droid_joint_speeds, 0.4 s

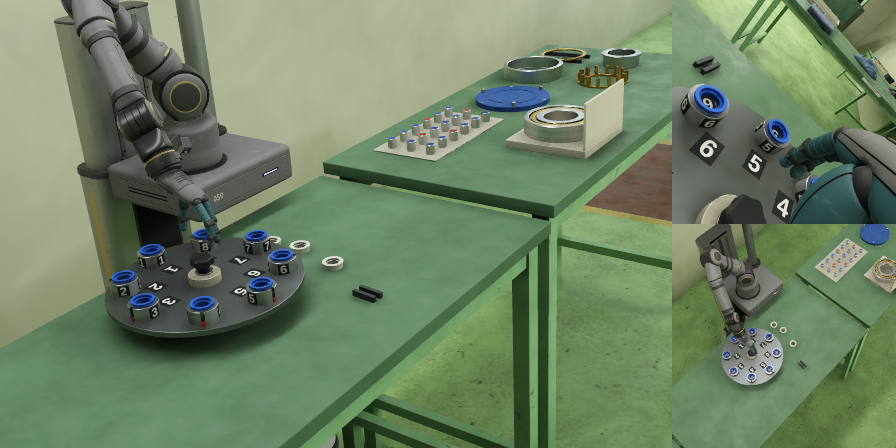R joints 120 32 73 128 -12 16 -39, 352 -253 142, 0 0 -100, 99 -13 0, 79, tips 13 -6 104, 20 85 105, 6 85 105. Torso joints 592. Base. Camera 1504 -1183 783, -61 68 -41, 77 63 -9

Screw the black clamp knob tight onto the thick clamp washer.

[0.64, -0.07, 0.62, 0.18, 0.10, 0.14, -0.03, 0.02, 0.000, 0.000, 0.000, 0.000, 0.000, 0.000, 0.000, 0.000, 0.000, 0.000, 0.000, 0.000, 0.000]
